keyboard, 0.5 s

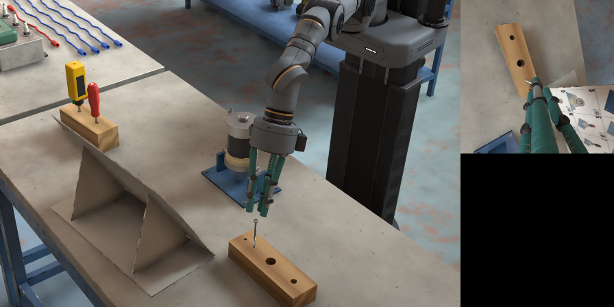R 86 991 1212, -17 91 -38, -37 -42 -83, 23. Base. Camera 1953, 1 57 82, 100 -2 0

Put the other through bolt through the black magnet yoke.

> a1 f12 s1 z3
